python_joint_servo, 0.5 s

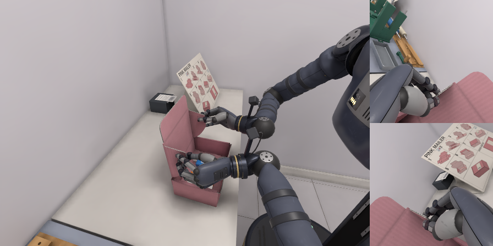R joints 34 30 -75 119 136 98 -12, 529 -104 171, 93 32 -15, 33 -94 1, 0, tips 17 37 124, 24 51 126, 4 50 125, -12 48 121, -28 51 109. L joints 27 32 -66 120 135 86 -15, 538 115 171, 91 -40 -15, -40 -92 0, 0, tips 16 -38 124, 25 -52 126, 4 -52 124, -13 -49 121, -27 -49 109. Torso joints 684. Base. Camera 413 461 543, 25 -79 -56, -96 -28 -4
right.servo_j([0.594, 0.516, -1.315, 2.072, 2.377, 1.713, -0.205])
right.gripper.move(0.000)
right.move_thumb(0.017, 0.037, 0.124)
right.move_index(0.024, 0.051, 0.126)
right.move_middle(0.004, 0.050, 0.125)
right.move_ring(-0.012, 0.048, 0.121)
right.move_little(-0.028, 0.051, 0.109)
left.servo_j([0.469, 0.564, -1.152, 2.095, 2.360, 1.508, -0.260])
left.gripper.move(0.000)
left.move_thumb(0.016, -0.038, 0.124)
left.move_index(0.025, -0.052, 0.126)
left.move_middle(0.004, -0.052, 0.124)
left.move_ring(-0.013, -0.049, 0.121)
left.move_little(-0.027, -0.049, 0.109)
torso.move(0.684)
base.move(0.000, 0.000, 0.000)

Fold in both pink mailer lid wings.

right.servo_j([0.570, 0.465, -1.285, 2.045, 2.351, 1.709, -0.226])
right.move_thumb(0.018, 0.061, 0.113)
right.move_index(0.019, 0.035, 0.118)
right.move_middle(0.004, 0.044, 0.122)
right.move_ring(-0.012, 0.046, 0.120)
left.servo_j([0.476, 0.523, -1.159, 2.071, 2.345, 1.517, -0.264])
left.move_thumb(0.018, -0.062, 0.113)
left.move_index(0.020, -0.034, 0.118)
left.move_middle(0.005, -0.047, 0.122)
left.move_ring(-0.012, -0.046, 0.120)
